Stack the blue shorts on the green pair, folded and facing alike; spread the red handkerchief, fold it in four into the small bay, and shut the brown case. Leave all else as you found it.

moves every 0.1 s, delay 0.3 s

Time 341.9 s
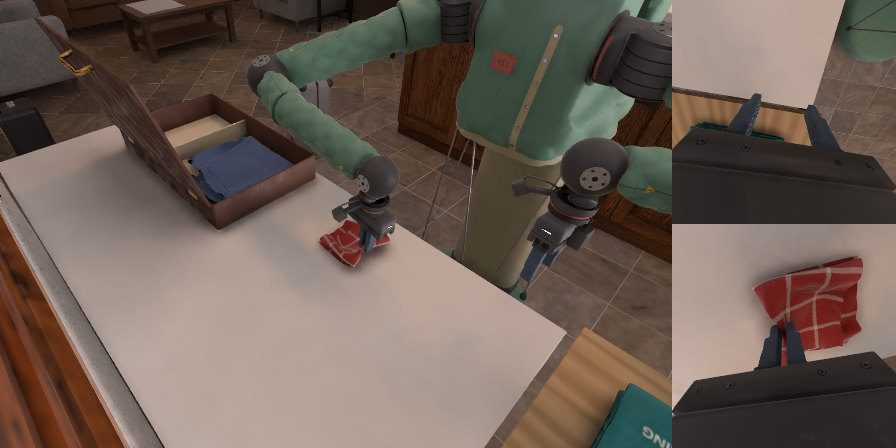C542 R519673426495600505436493577009e454610530 L593639375492599493578510562061e716578338

R486473516497497497500
R484472517497496498500
R483472518498495498500
R482472517499494499500
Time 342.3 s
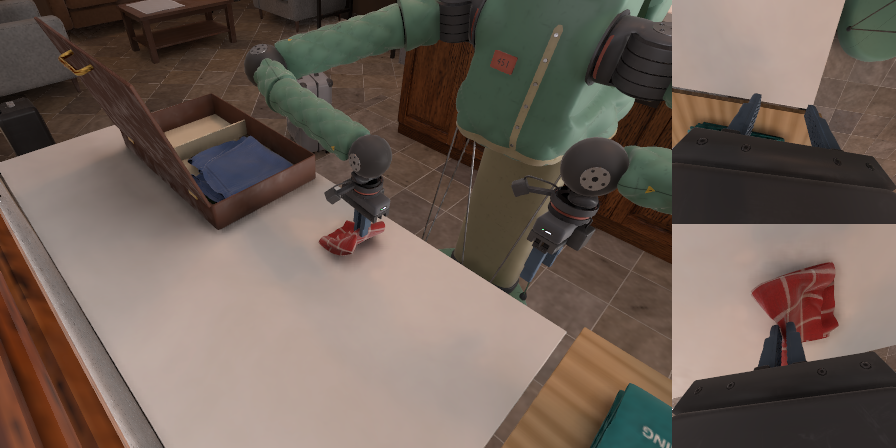C542 R515664430498600502435497576009e452605539 L593639375492599493578510562061e716578338

R482473517500493500500
R482473516500491501500e496481520
R479473516500489501500
R478473517500488501500
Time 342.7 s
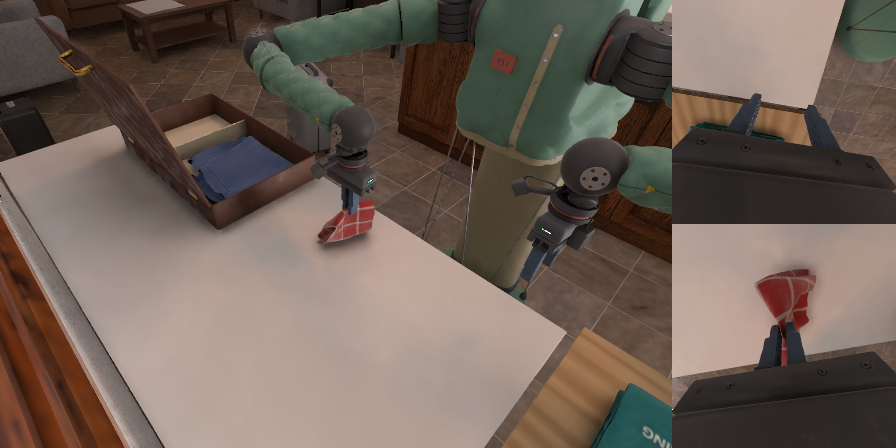C542 R508653437500600499429500570009e450598550 L593639375492599493578510562061e716578338

R479474517500487501500
R486483512
R495493505500497500500
hold
